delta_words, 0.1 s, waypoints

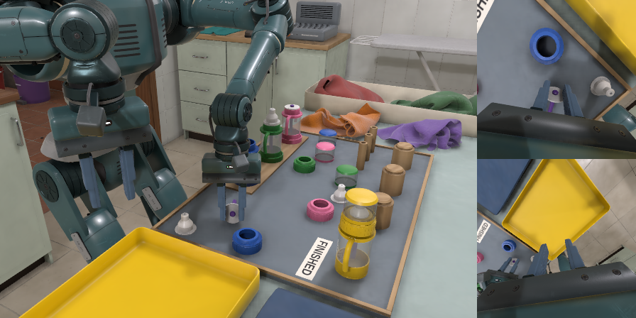R -169 276 470, 0 100 1, -89 0 -46, 34. L -14 453 690, 0 99 -14, -100 0 4, 26. Base. Camera 1291, 0 43 90, 100 0 0

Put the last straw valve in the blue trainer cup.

R right 0 L right 1 away 1 tipaway 0 B500500500
